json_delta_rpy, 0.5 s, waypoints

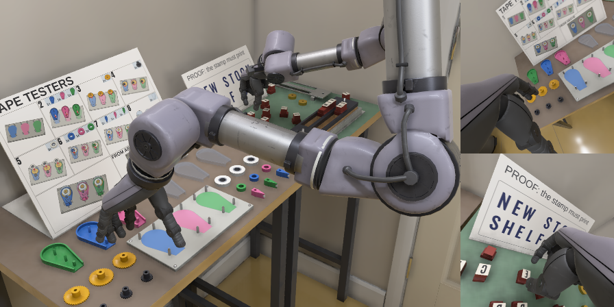R 409 -396 58, 2 -1 -100, 76 -65 2, 14, tips 15 26 124, 22 67 126, 5 44 74, -11 40 66, -27 38 59. L 338 334 167, -19 1 -98, -96 21 19, 96, tips 15 12 123, 26 -105 124, 5 -106 125, -16 -106 122, -40 -102 103. Base. Camera -23 907 708, 31 -80 -51, -94 -35 -2

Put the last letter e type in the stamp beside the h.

{"right": {"position": {"x": 0.8, "y": -0.5, "z": -12.1}, "rotation": {"roll": -0.1, "pitch": -0.2, "yaw": 0.1}, "thumb": {"thumb_x": 0.1, "thumb_y": -0.3, "thumb_z": 0.0}, "index": {"index_x": -0.1, "index_y": -0.2, "index_z": -0.5}, "middle": {"middle_x": 0.0, "middle_y": 0.0, "middle_z": -0.6}, "ring": {"ring_x": -0.2, "ring_y": 0.0, "ring_z": 0.1}, "little": {"little_x": -0.3, "little_y": 0.0, "little_z": -0.5}}, "left": {"position": {"x": -0.2, "y": -0.1, "z": -0.7}, "rotation": {"roll": 0.0, "pitch": -0.3, "yaw": 0.2}}}
